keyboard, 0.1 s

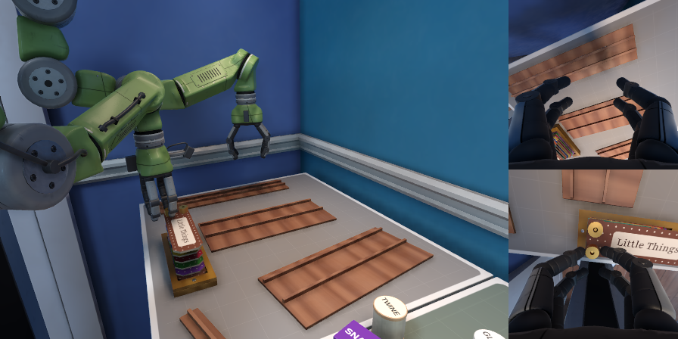R -225 292 630, 0 100 0, 50 0 -87, 21, tips 18 -19 147, 18 18 147, -18 17 146, -18 -16 146. L -29 247 918, 0 100 0, 100 0 -2, 67, tips 18 42 147, 18 -42 146, -18 -42 147, -18 42 147. Base. Camera 386, -2 31 95, 100 5 0

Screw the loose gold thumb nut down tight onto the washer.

R> d3 s3 q11 x1
